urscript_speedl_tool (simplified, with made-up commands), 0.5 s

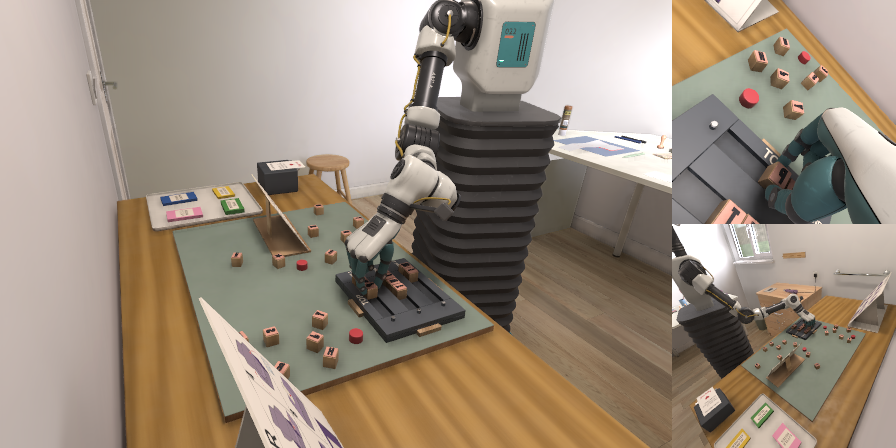R 74 478 710, 0 100 0, -81 0 -59, 10, tips 15 29 124, 15 62 126, 7 45 62, -10 43 55, -22 42 51. Base. Camera 534, 1 44 90, 100 -2 0

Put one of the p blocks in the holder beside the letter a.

speedl(in_tool([-0.005, -0.002, 0.007, 0.00, 0.00, 0.00]), a=5)
rq_move(255)
set_thumb([-0.001, -0.007, 0.002])
set_index([-0.001, 0.007, 0.002])
set_middle([0.000, 0.000, 0.000])
set_ring([0.000, 0.000, 0.000])
set_little([0.000, 0.000, 0.000])
set_base([0.000, 0.000, 0.000])
